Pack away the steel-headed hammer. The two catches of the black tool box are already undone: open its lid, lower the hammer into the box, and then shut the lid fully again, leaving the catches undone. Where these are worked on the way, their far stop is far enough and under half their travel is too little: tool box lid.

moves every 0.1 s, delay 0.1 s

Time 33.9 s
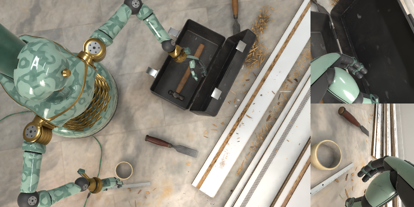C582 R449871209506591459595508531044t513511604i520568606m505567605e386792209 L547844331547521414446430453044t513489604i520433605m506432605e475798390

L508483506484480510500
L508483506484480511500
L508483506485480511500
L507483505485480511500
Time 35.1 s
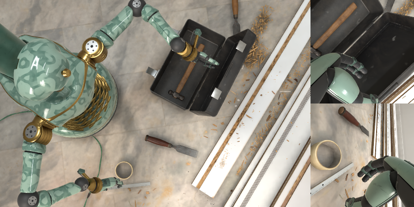C582 R449871209506591459595508531044t513511604i520568606m505567605e386792209 L559825337592514464512401492044t513489604i520433605m506432605e482795384

L512501494498497501500e511503489
L508502495
L503500498
hold
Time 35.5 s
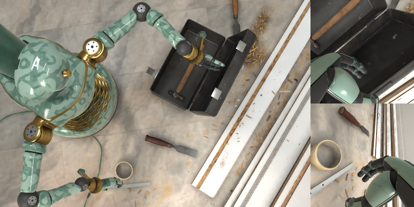C582 R449871209506591459595508531044t513511604i520568606m505567605e386792209 L563826335594515468514401495044t513489604i520433605m506432605e484795381

hold
L502500500t500499500i500501500m500501500
L512502496t500495500i500505500m500505500
L521503491
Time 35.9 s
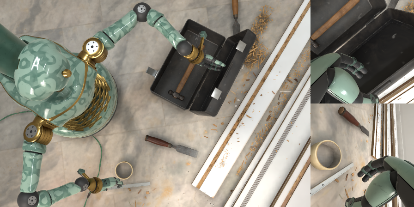C582 R449871209506591459595508531044t513511604i520568606m505567605e386792209 L565826335594514468514401495043t513489604i520433605m506433605e486795379

L521503490t500495500i500505500m500505500
L517503491500499499500t500496500i500505500m500505500
L511503494t500496500i500505500m500505500
L506502496i500505500m500505500
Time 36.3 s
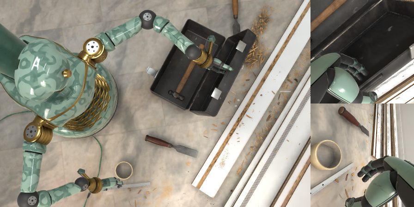C582 R449871209506591459595508531044t513511604i520568606m505567605e386792209 L573827331594514468513401495030t513483604i520440605m506440605e491795371

Lt500496500i500505500m500505500
L500500500t500496500i500505500m500505500
Lt500496500i500505500m500505500
Lt500496500i500505500m500505500
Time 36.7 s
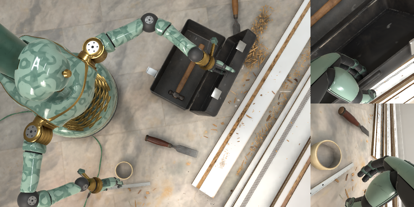C582 R449871209506591459595508531044t513511604i520568606m505567605e386792209 L575828331594514469513401495020t513479604i520446605m506446605e491795371

Lt500496500i500505500m500505500
Lt500496500i500505500m500505500
Lt500496500i500505500m500505500
Lt500496500i500506500m500506500
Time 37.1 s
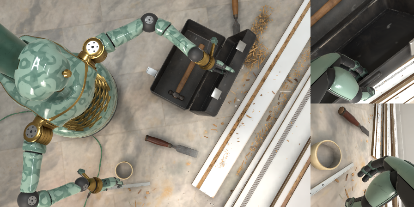C582 R449871209506591459595508531044t513511604i520568606m505567605e386792209 L574828331594514469513401495010t513474604i520452606m506452606e491795371

Lt500495500m500501500
Lt500495499i499503499m499503498
L500498500t501489496i498505497m499505496
L497497501499501499500t501485494i497507496m499508495
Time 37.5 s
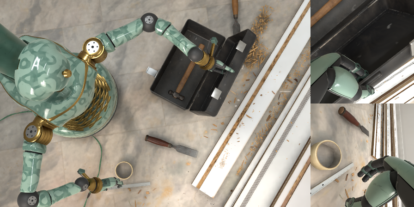C582 R449871209506591459595508531044t513511604i520568606m505567605e386792209 L574828331594514469513401495007t513473605i521454606m506453606e491795371

L492495503499501498500
L486493506499501497500t501488496i498508497
L481493509499501496500
L476493512498502495500t501490497
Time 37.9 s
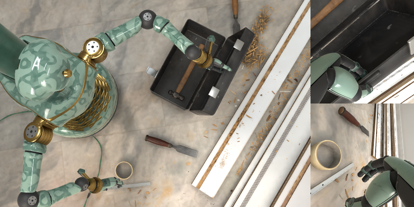C582 R449871209506591459595508531044t513511604i520568606m505567605e386792209 L570826333594511467511401496003t513469603i520454605m505453605e487795377

L473494515498502494500
L470497517498503494500
L468499518498503494500e470501526
L468502518497503493500e468499525
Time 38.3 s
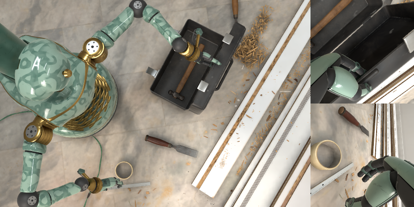C582 R449871209506591459595508531044t513511604i520568606m505567605e386792209 L558825340593502464502400499000t513467603i520454605m505454605e475796390

L469504517497503493500t501494498i498509496e467498521
L471506515498503495500m500508497e470498517
L475507514498503495500t501495498e474499513
L480507511499502496500e480499508
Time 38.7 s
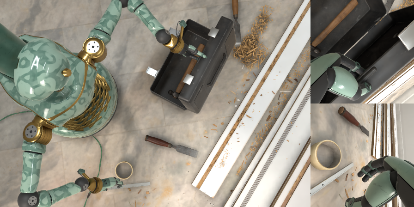C582 R449871209506591459595508531044t513511604i520568606m505567605e386791208 L546826346592494461494400503000t513466603i521454605m505454605e464796396

L485506508499501497500e486500505
L492502504i497509496e492500503
L497500502e499500501
Le502500500
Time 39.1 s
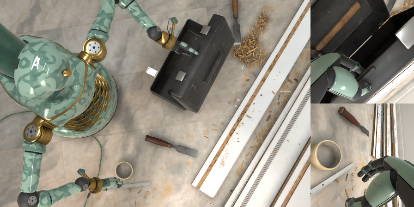C582 R449871209506591459595508531044t513511604i520568606m505567605e386792209 L540829349590489459490401505000t513466602i520454605m506454605e457796399

hold
L499500501t500496499i499507497m499506497
L496501503500500498500t500499500i500502499m499502499
L493502505499500497500t500501500i500499500m500499500
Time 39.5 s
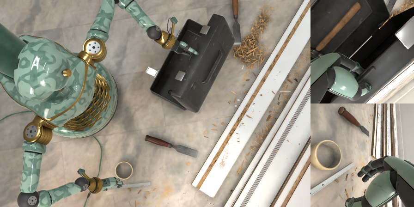C582 R449871209506591459595508531044t513511604i520568606m505567605e386792209 L540829350590488459489401505000t513466603i520454605m506454605e457796399

L492503505499500497500t500502500i500498500m500498500
L492505505t500504500i500498500m500497500
L492505505500501500500t500505500i500497499m500497499
L492505504501501502500t500514502i501486500m500485499
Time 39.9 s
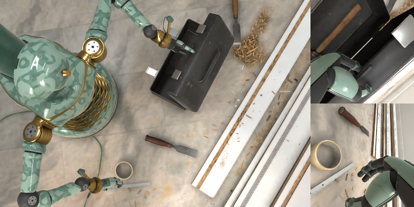C582 R449871209506591459595508531044t513511604i520568606m505567605e386792209 L536831352590485458486401506007t513470603i521450605m506450606e451798400

L491505504503501505500t500522502i500478499m500481499
L491505505504501507500t500528501i500469498m499479500
L491505505504501509500t500528500i497464495m499474500
L491504505505502510500t500520499i496471494m499478500
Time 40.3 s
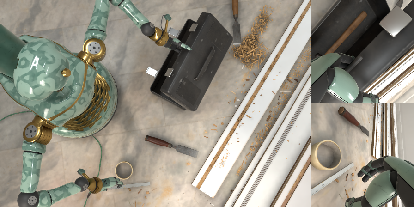C582 R449871209506591459595508531044t513511604i520568606m505567605e386792209 L532834355590496457496400501066t513499605i521415604m506425606e450792401

L492504504505502510500t500512498i496483494
L493504504505502510500i498493496
L493504504505502510500i498499499
L493505504505502510500i499502501
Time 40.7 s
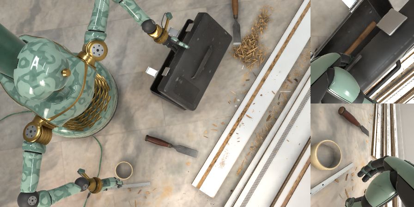C582 R449871209506591459595508531044t513511604i520568606m505567605e386792209 L528837356588514454512401494081t513510603i517397597m505411605e452781398

L492508504505504508500i501504502
L491512505504505506500i502505502
L489514507503505505500i502506503
L486515508502505504500i501508504
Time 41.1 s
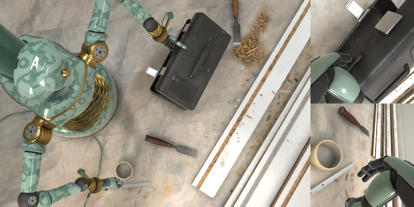C582 R449871209506591459595508531044t513511604i520568606m505567605e386792209 L524842358582526450522403486081t513511603i518401599m505411605e455776396

L485518508501505502500i501510505
L485520508501505501500i501513505
L486521507501505500500i501514505e512497497
L487522507500505500500i501513504e517498494
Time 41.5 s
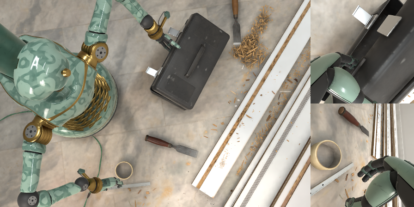C582 R449871209506591459595508531044t513511604i520568606m505567605e386792209 L518851362578527444522404483081t513511603i519412604m505411605e457775395

L489522505500504500500i500511503e513506498
L492521504501503500500e506513503
L495517503i500505501e503514504
L497513502i500503500e502512503
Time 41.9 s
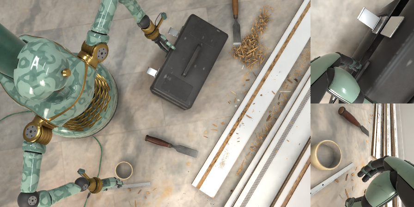C582 R449871209506591459595508531044t513511604i520568606m505567605e386792209 L514860364575527440521404482081t513510603i520419607m505411605e461779395

L497510501i500502500e502509502
L496508502
L497506502
L497506502
